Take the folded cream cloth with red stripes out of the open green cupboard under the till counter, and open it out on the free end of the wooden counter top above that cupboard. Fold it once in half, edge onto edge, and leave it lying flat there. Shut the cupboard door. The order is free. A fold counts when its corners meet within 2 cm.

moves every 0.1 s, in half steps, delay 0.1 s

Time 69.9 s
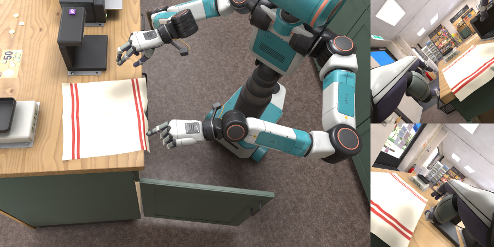C560 R472704423453587482419450470045t515530622i521590623m504590623r491529592l479531587e494729498 L501708355443582495581558508017t515470621i521405622m505471574r492474570l482471563e629693350

R501500502e540564444
Re545558440
Re549554435
Re555548433 L500498500
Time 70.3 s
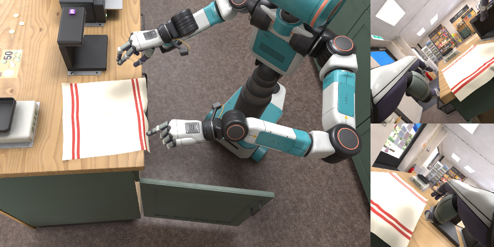C560 R472704423453587482419450470045t515530622i521590623m504590623r491529592l479531587e504742485 L501708355443582495581558508017t515470621i521405622m505471574r492474570l482471563e629693350

Re558542429
Re561536428
Re550524442
hold
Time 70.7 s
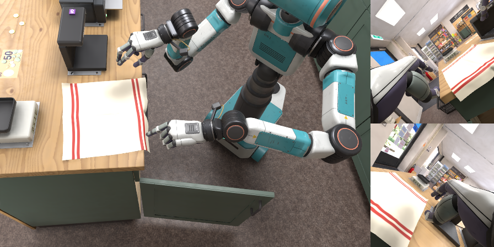C560 R472704423454587482419450470045t515530622i521590623m504590623r491529592l479531587e514749473 L501709355443582495581557508017t515470621i521405622m505471574r492474570l482471563e629694350

R500498500
R498500501
hold
Rt500493500i500503499m500498500
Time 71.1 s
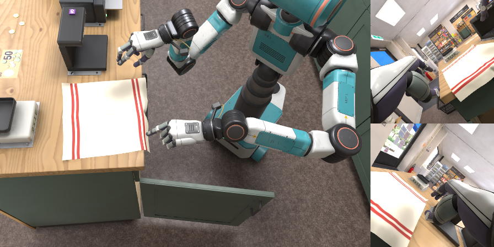C560 R472704423453586482419450470045t515530622i521590623m504590623r491529592l479531587e517750470 L501708355443582495581558508017t515470621i521405622m505471574r492474570l482471563e629693350

Rt500500499i500505499m500492500
Rt500501500m499496502
Ri500501500m500490499
Rt500502500i501500500m500490499 L504498500
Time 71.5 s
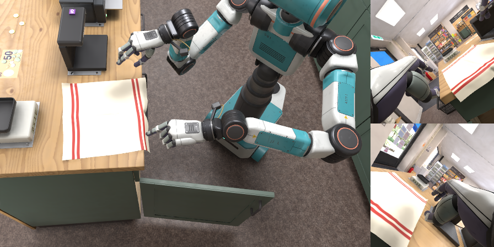C560 R472704423453586482419450470045t515529622i521595622m503584624r491529592l479531587e517750470 L501708355443582495581558508017t515470621i521405622m505471574r492474570l482471563e629693350

Rm501490499
Ri500501500m500491498
Rm500491498 L500500500
Rm500491497
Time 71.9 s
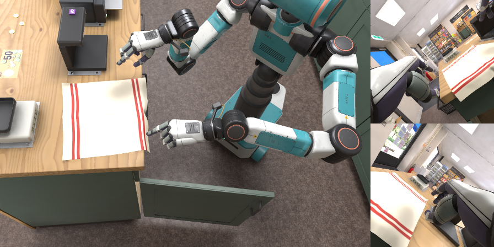C560 R472704423453586482419450470037t515531622i521595622m504570622r491529592l479531587e517750470 L501708355443582495581558508017t515470621i521405622m505471574r492474570l482471563e629693350

R500498500m501491497
Rm501491497
Rm500491496
Rm500492496
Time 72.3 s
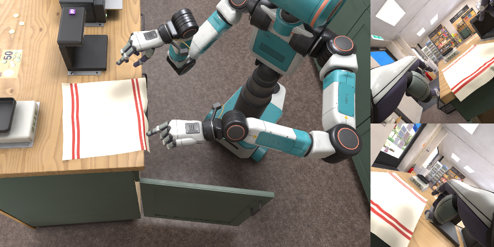C560 R472704422453586482419450470031t515531622i521595622m505559618r491529592l479531587e517750470 L501709355443582495581558508017t515470621i521405622m505471574r492474570l482471563e629694350

Rm500492496
Rm501492495
Rm500492495 L500498500
R503498497m500492495 L502498499
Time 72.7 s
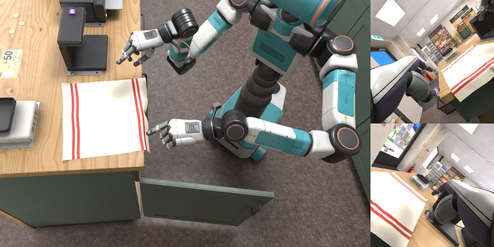C560 R472704423453586482419450470026t515531622i521595622m505549612r491529592l479531587e517750470 L501708355443582495581558508017t515470621i521405622m505471574r492474570l482471563e629694350

Rm500493494
R502498499m500493494
R500500500m500493494 L500500500
Rm500494494
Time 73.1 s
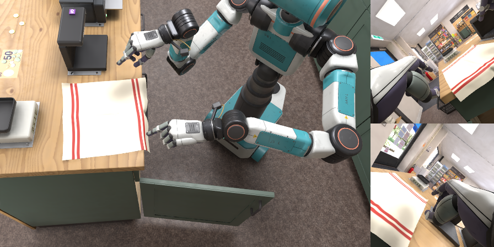C560 R472704422453586482419450470022t515530622i521595622m505540605r491529592l479531587e517750469 L501708355443582495581558508017t515470621i521405622m505471574r492474570l482471563e629694350

R506504504500504504500m501494493 L500504504499500503500
R524516509498512514500m501494493 L501518511500500513500
R540526510496518524500 L502530514498500523500
R547532511495520527500 L502536514497500528500
